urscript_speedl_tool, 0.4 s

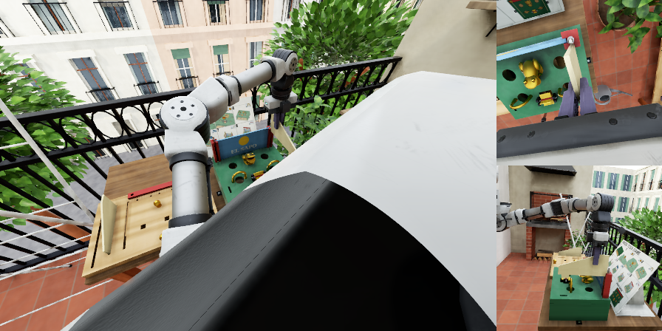R 121 376 576, 6 100 1, 92 -5 38, 5. Base. Camera 638, 0 73 68, 100 0 0

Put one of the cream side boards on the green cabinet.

speedl(in_tool([0.002, 0.006, 0.017, 0.11, 0.01, 0.00]), a=5)
rq_move(254)
set_base([0.000, 0.000, 0.000])
